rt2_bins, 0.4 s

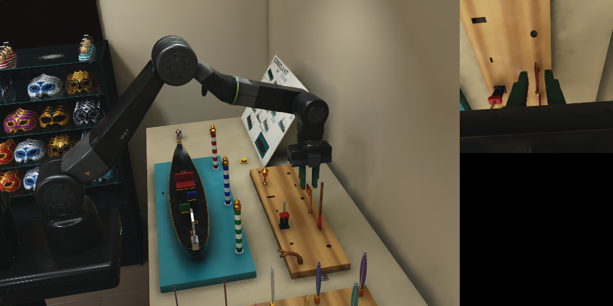R 719 -23 105, 0 -5 -100, 100 0 0, 23. Base. Camera 353 -1007 805, 13 86 -50, 98 -18 -5

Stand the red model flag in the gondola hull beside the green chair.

0 128 128 113 128 128 128 201 128 128 128
